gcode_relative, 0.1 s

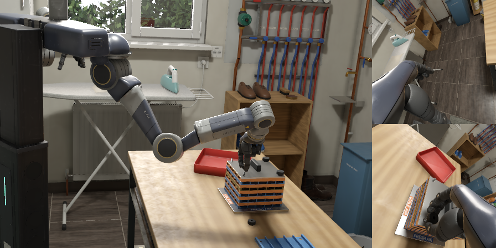R 402 -529 164, 0 0 -100, 71 70 0, 19, tips 13 27 124, 24 60 125, 7 63 125, -10 43 56, -22 42 51. L 336 357 364, 0 0 -100, -100 0 0, 96, tips 15 12 123, 21 -106 124, 4 -106 125, -13 -107 122, -28 -104 102. Base. Camera -905 -1400 746, 72 63 -28, 67 -74 6

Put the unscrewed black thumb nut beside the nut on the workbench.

T1 G91 G1 X0.0 Y0.0 Z0.0 A0.0 B0.0 C0.0 S3.8
